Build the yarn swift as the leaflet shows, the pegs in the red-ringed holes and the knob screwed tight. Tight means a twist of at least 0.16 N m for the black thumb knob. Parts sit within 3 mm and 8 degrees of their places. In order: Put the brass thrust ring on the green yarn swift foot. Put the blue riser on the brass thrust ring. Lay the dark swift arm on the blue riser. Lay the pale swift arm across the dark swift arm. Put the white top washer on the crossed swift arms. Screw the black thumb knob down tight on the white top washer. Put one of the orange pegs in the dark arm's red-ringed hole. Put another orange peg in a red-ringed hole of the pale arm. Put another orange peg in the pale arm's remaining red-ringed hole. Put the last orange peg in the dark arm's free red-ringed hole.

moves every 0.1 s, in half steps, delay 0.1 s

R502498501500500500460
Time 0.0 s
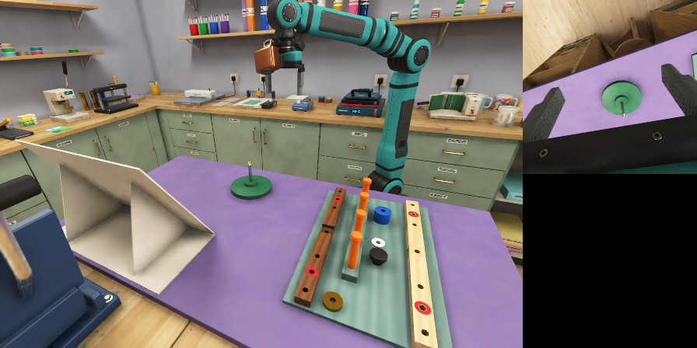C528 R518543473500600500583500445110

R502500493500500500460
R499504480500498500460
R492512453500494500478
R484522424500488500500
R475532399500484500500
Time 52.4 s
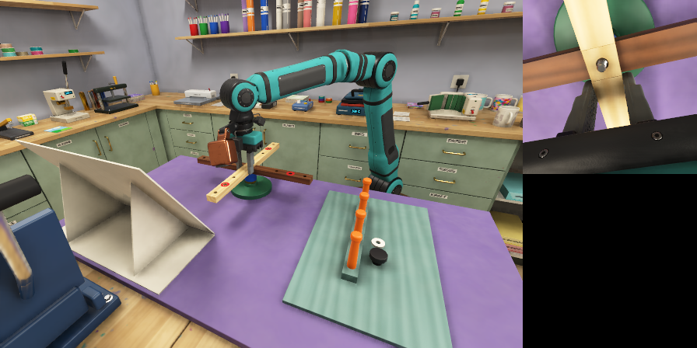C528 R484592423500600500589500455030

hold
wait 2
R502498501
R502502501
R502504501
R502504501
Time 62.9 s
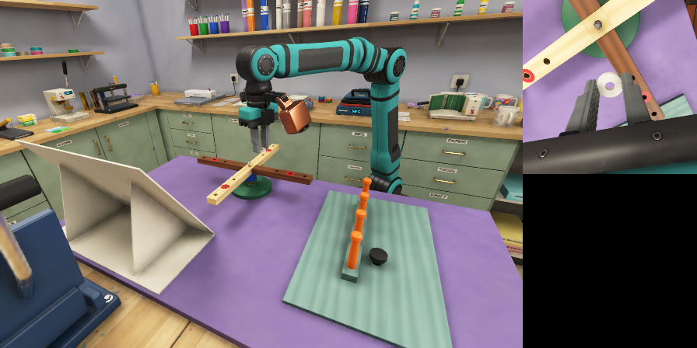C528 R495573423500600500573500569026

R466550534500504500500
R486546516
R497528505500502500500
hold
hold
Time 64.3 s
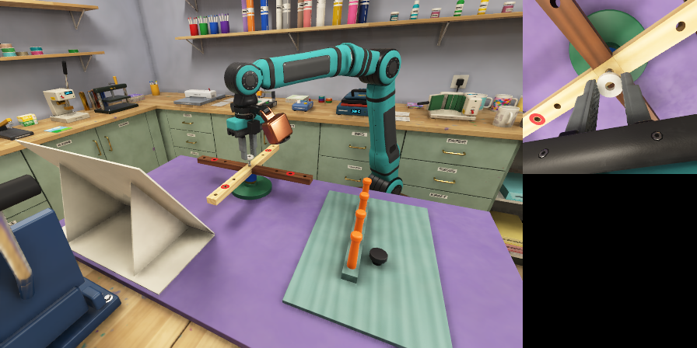C528 R487582430500600500575500566026

R502504501501500502500
R502514501
R502520501
R504520501
R504520501
R504520499
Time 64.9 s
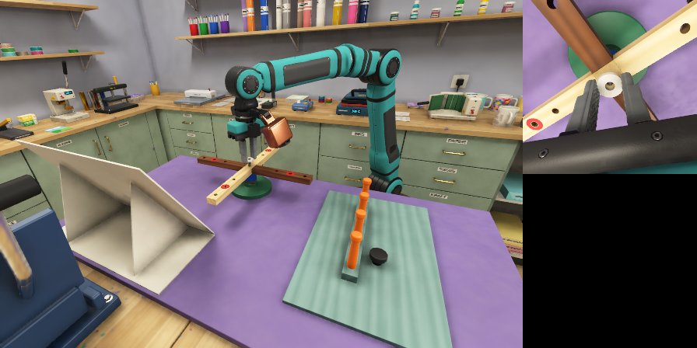C528 R487585430499600501575500566026

R502520499
R502516499
R502510501
hold
hold
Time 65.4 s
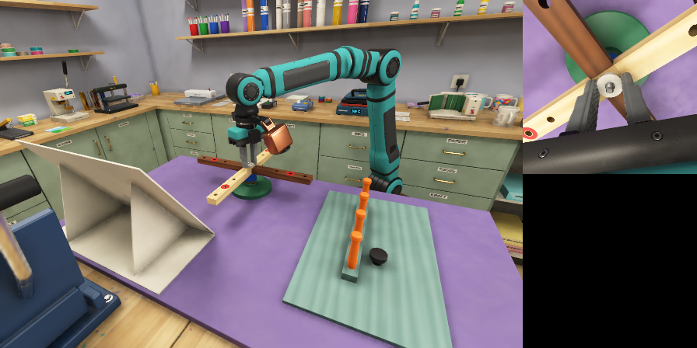C528 R487590430499600501575500566026

hold
R502498501501500502517
hold
hold
hold
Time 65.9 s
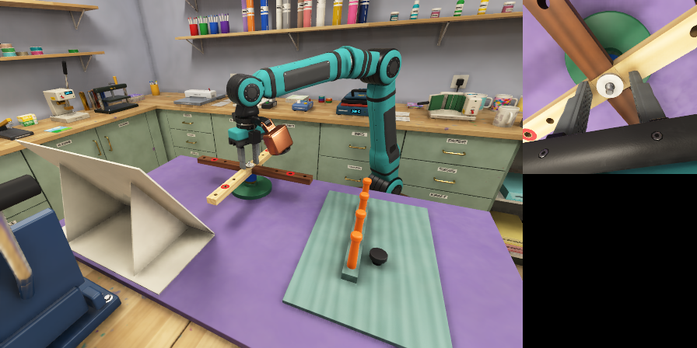C528 R487590430499600501575501566043

R502490499
R502476499
R505454497
R511428493500498500500
R525422477500496500500
R542432454500494500500
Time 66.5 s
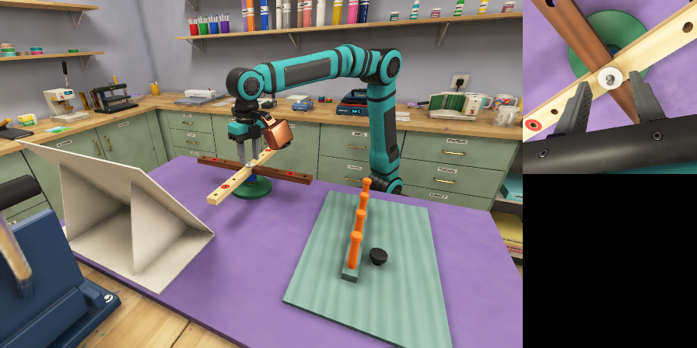C528 R487584430499600501575501566043

R562456430500492500500
R578478411499492498500
R588492400500490500510
R590500396499488498500
R592502393498488501500
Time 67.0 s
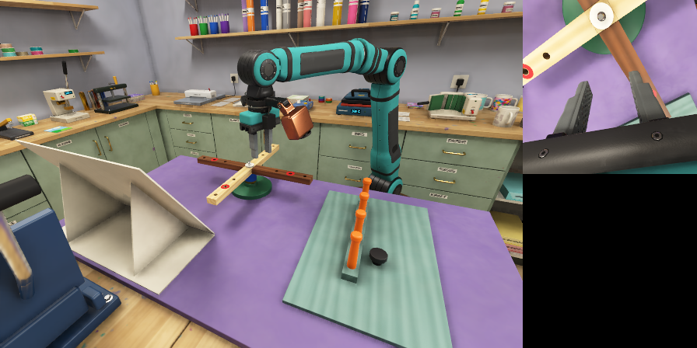C528 R499575415499600501572500570047

R592500393498486499500
R594500393498486499500
R594500393499486498500
R592502393499486498500
R592502393500486500500
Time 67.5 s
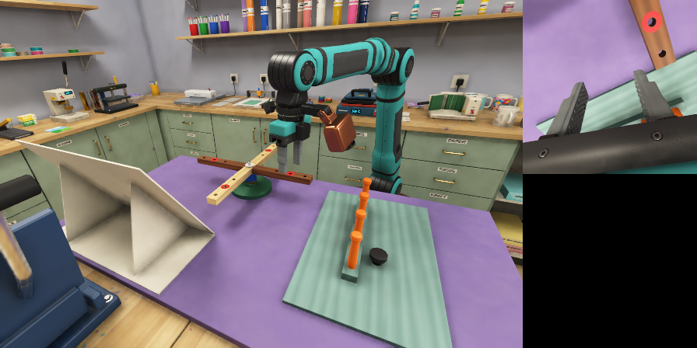C528 R518576393499600500565500576053

R592502395498486499500
R592500395498486499500
R592500395498486499500
R590500394499486498500
R590502394499486498500
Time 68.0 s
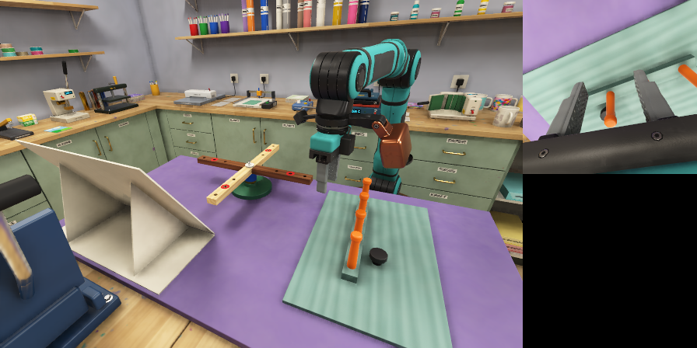C528 R537577370499600500556500583053

R590504396499488498500
R583516406500490500500
R570536421498490501500
R548562446498492501500
R527586470498492499500
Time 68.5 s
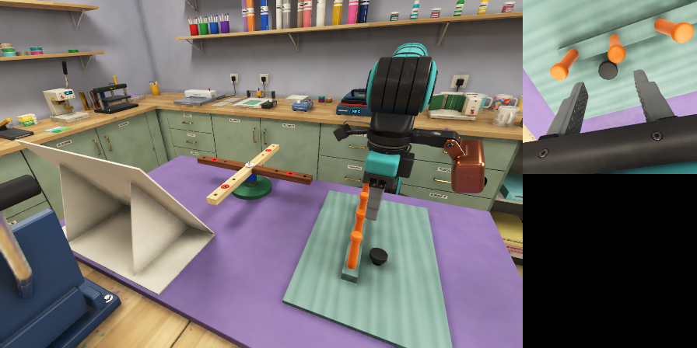C528 R554579349499600501549500587053

R511588489
R504574499499496498500
R502546501
hold
hold
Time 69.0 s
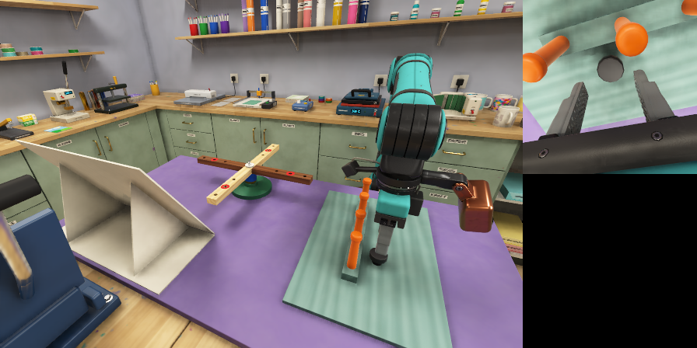C528 R558596345500600500546500589053

R501498502
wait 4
R497498505
hold
hold
hold
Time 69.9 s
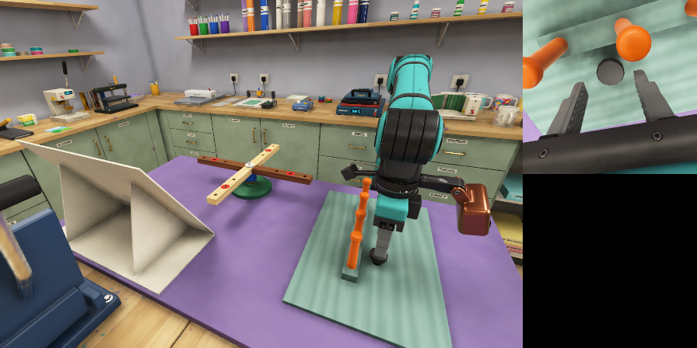C528 R558597345500600500546500589053

hold
R501510502
R501522504500498500500
R501538504
R501546504
R501540502
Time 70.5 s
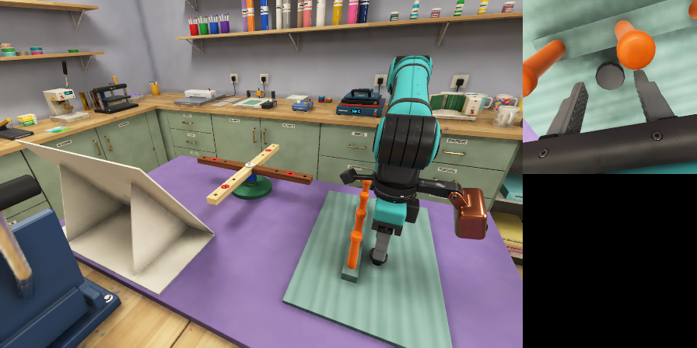C528 R558600345500600500545500589053

R501530502
R501516502
hold
hold
hold
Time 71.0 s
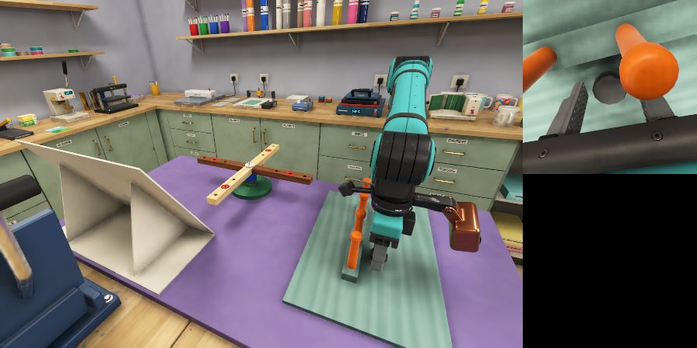C528 R558607345500600500545500589053

R501498502500500500470
hold
hold
hold
R501492502
R501482502
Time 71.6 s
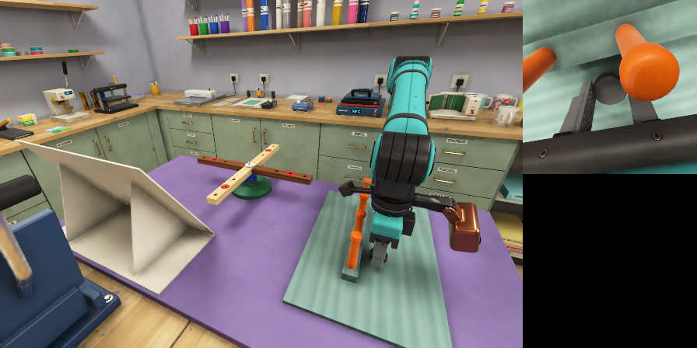C528 R558607345500600500545500589034

R501462502
R501442502
R501434502
R501440502
R501458502
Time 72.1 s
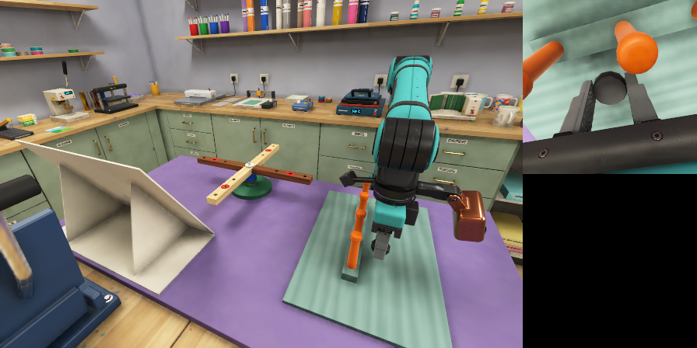C528 R558599345500600500545500589034

hold
R501490502
hold
hold
R501484502
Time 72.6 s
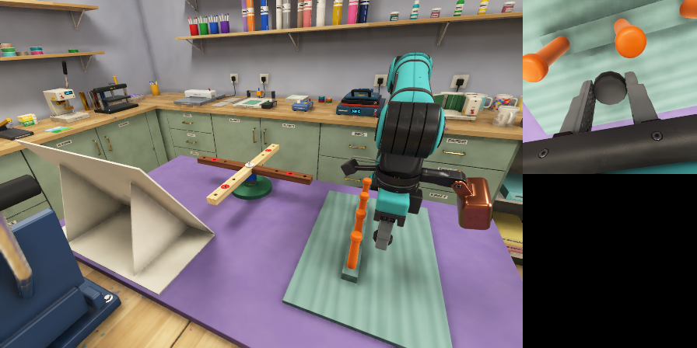C528 R558594345500600500545500589034

R501468502500498500500
R499436502500496500500
R497412505500492500500
R488400516498490501500
R477406531500488500500
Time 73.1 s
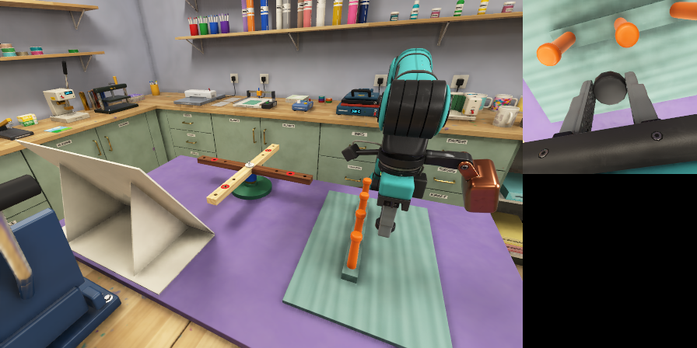C528 R557584345500600500542500591034

R455430557500486500500
R436456579500484500500
R422480595500482500500
R415490603500482500500
R414494605501480502500
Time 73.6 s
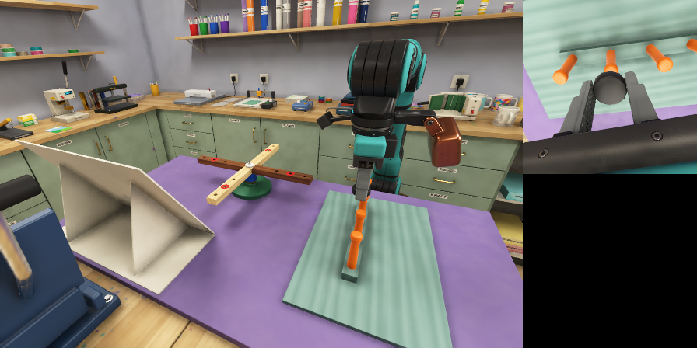C528 R546573359501600500532500595034

R412494606501480502500
R412494606501478502500
R412494606502478501500
R412494606502478501500
R414494605502478501500
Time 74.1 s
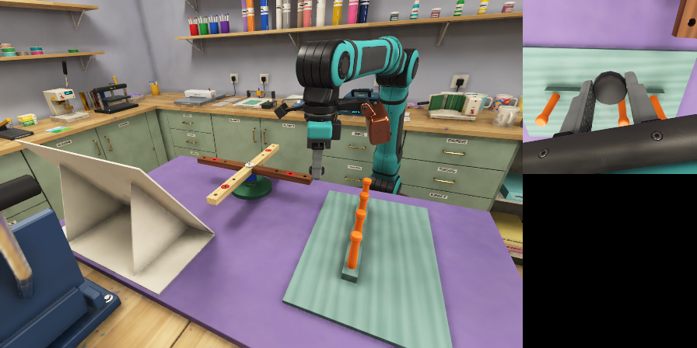C528 R528572381500600500516500599034

R414494605500478500500
R414494605500478500500
R414494605500478500500
R414496605501478502500
R414496605501480502500
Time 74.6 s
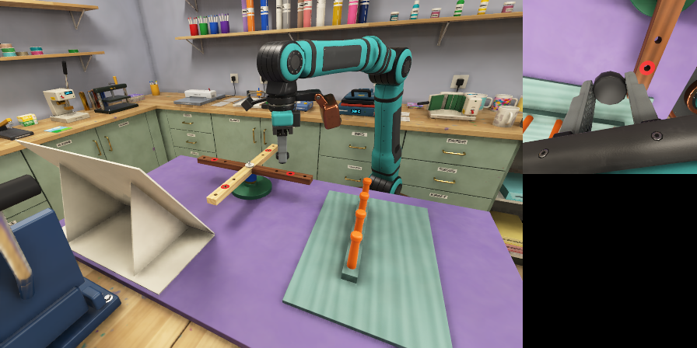C528 R509571403501600499500501600034

R414496605502482501500
R415498603502484501500
R420504598502486501500
R435524581501488502500
R454542560501490502500
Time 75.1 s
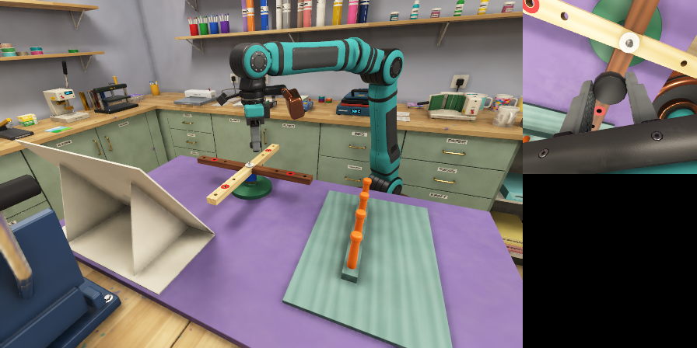C528 R491572424501600500487500599034

R474550534
R490544515
R499526504
hold
hold
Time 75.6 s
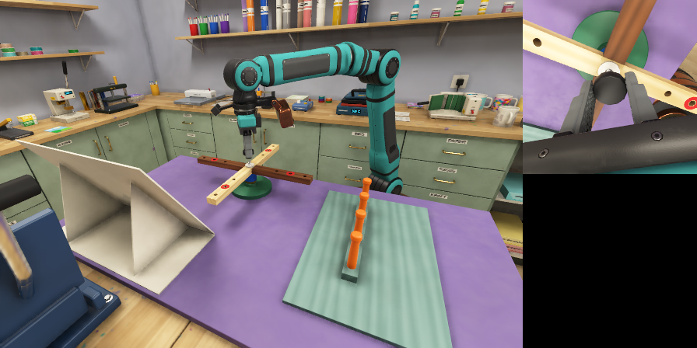C528 R486580430500600500484500599034

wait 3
R504498499
hold
R506496498
R504496499
hold
hold
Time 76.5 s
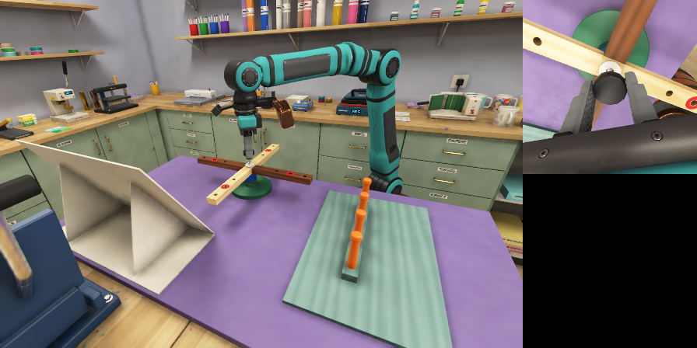C528 R487581430500600500484500599034

R502504501
R502510501
R502516501
R502514499
R502512499
R504510499
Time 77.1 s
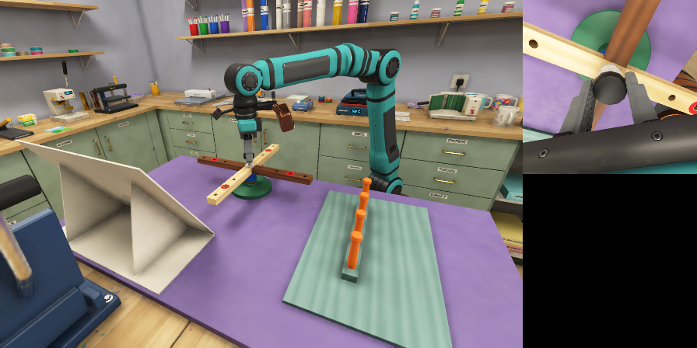C528 R487583430500600500484500599034

R504508501
R504504501500504500500
R502500501500526500500
R502500501500556500500
R502500501500594500500
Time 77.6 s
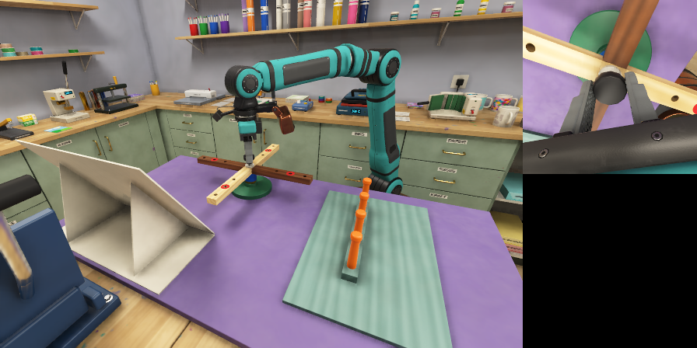C528 R487585430500600500491500600034

R504500501500620500500
R504500501500636500500
R504500501500642500500
R504500501500644500500
R504500501500644500500
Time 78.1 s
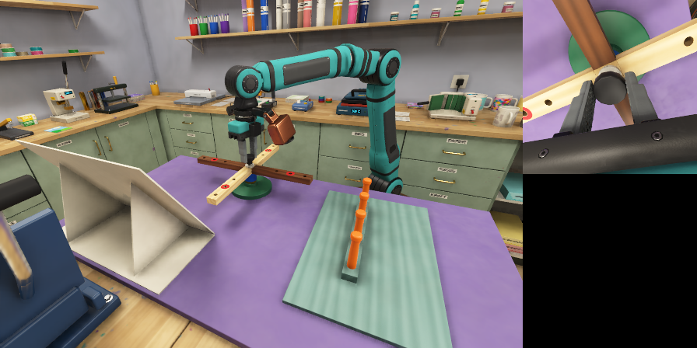C528 R487585430500600500571500570034

R504500501500644500500
R504500501500644500500
R506500500500644500500
R506500500500644500500
R506500500500644500500
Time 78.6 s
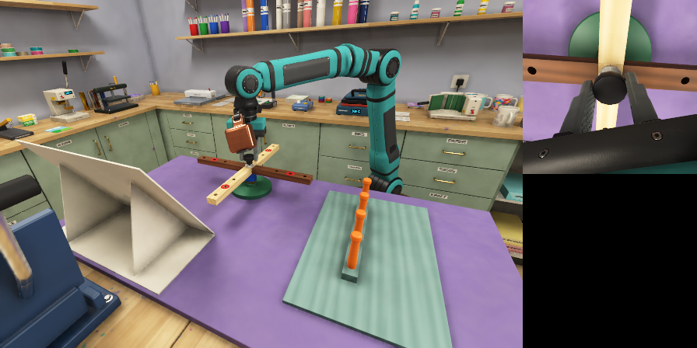C528 R487585430500600500596500473034

R506500498500644500500
R506500498500644500500
R506500498500644500500
R506500498500644500500
R504500499500644500500
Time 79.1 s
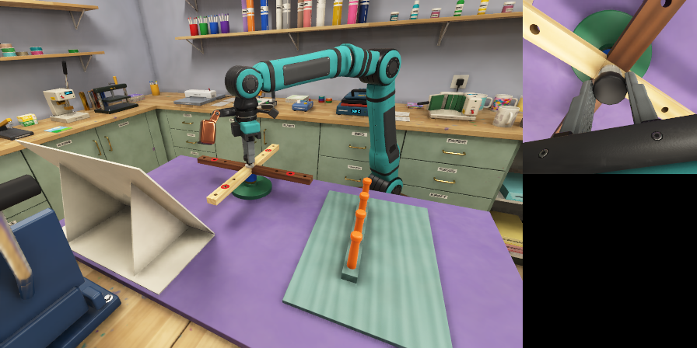C528 R487585430500600500525500403034

R504500499500644500500
R504498499500644500500
R504498499500644500500
R504498499500644500500
R504498499500644500500
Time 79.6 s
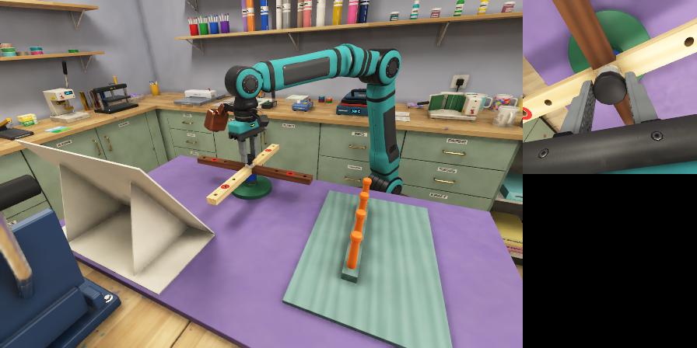C528 R487585430500600500429500430034

R504498499500644500500
R502498499500644500500
R502498499500644500500
R502498499500642500500
R502498499500628500500
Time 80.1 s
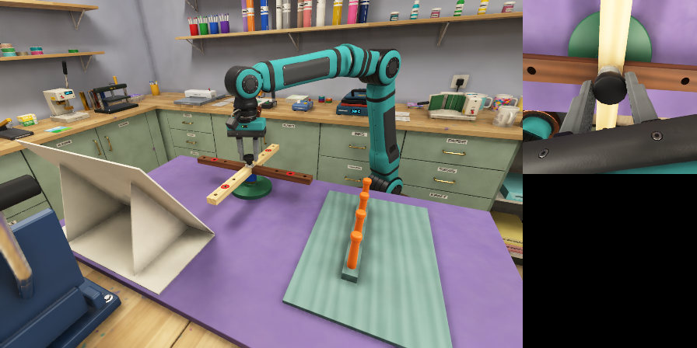C528 R487585430500600500404500526034

R502498499500608500500
R502498499500572500500
hold
hold
hold
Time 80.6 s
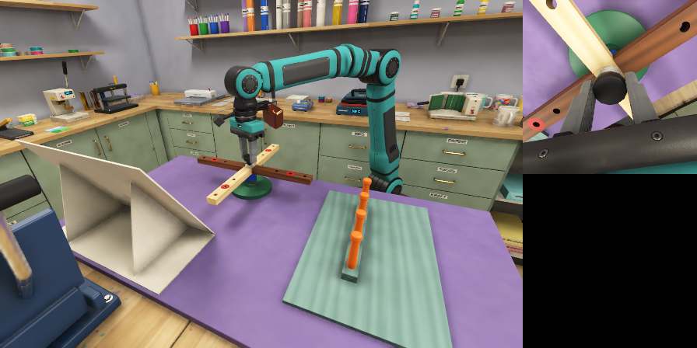C528 R487585430500600500436500577034

hold
R504498499500500500514
R504498499500500500512
hold
hold
R502496501500490500500
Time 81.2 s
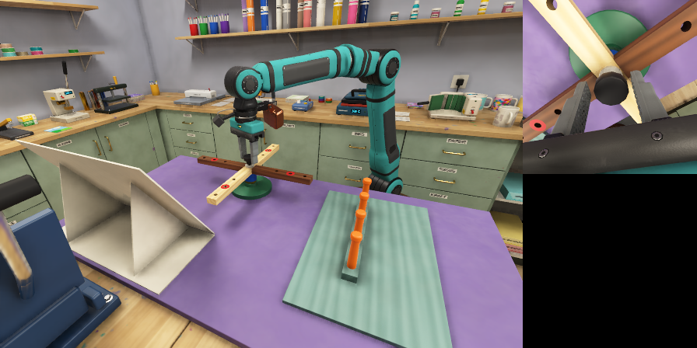C528 R487585430500600500436500577046

R502496501500468500500
R502498501500436500500
R502498501498402501500
R504498499498376501500
R504496499499364502500
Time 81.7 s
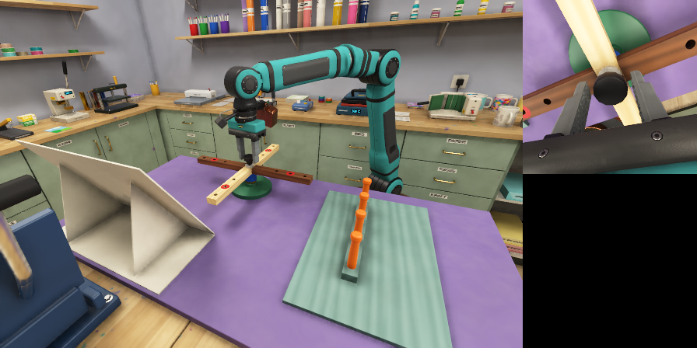C528 R487585430501600500416501554046

R504496499501360502500
R504496501501360502500
R504498501501360502500
R504498501500360500500
R504496501498360501500
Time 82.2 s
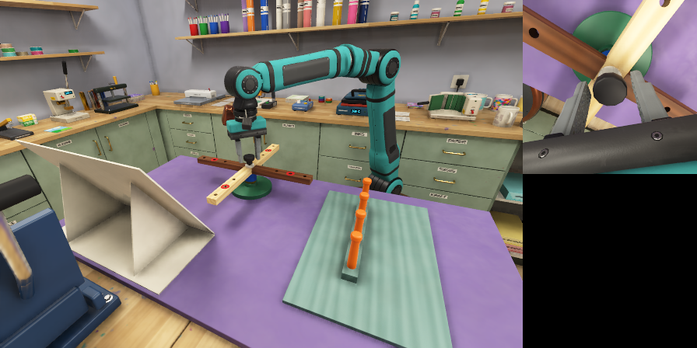C528 R487585430501600500409500458046

R504496501498358501500
R503496503498358501500
R503496503499360502500
R503498503501360502500
R502498501498360501500
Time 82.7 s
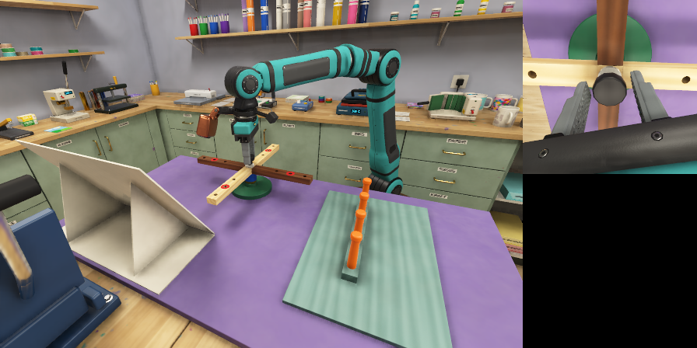C528 R487585430501600500490500400046

R502498501500360500500
R502496501498360501500
R502496501500360500500
R502496501500360500500
R501496502500360500500
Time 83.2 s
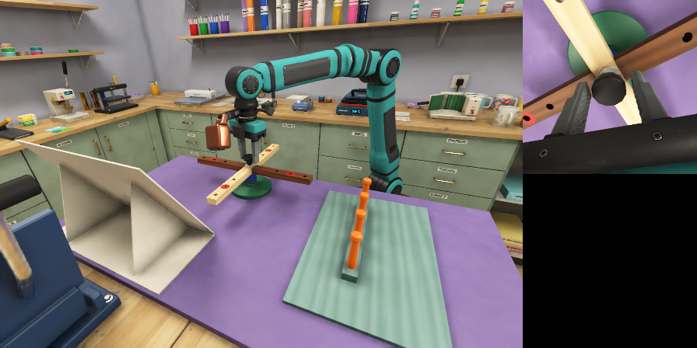C528 R487585430500600500580500440046

R501498502500360500500
R501496502499360498500
R502498499499360498500
R502498499499360498500
R502498499500360500500
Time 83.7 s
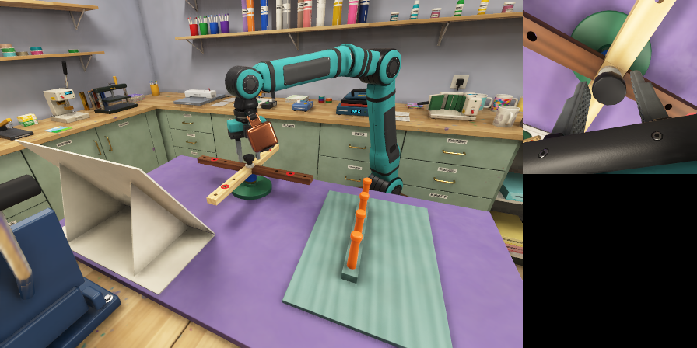C528 R487585430500600500593500538046

R502496499500360500500
R502496499500360500500
R502496499500366500500
R502498499500384500500
R502498499500414500500
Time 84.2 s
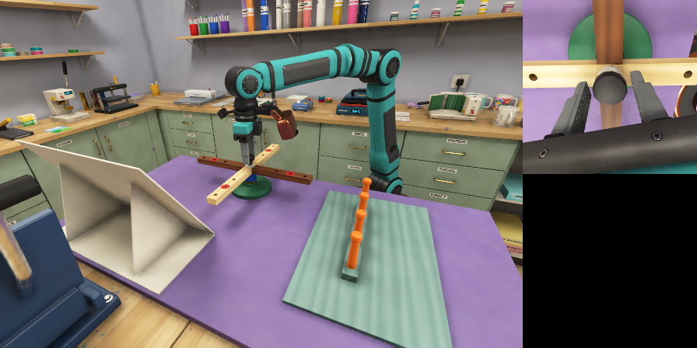C528 R487585430500600500516500599046

R502498499500450500500
R502496501500480500477
hold
R504496501
hold
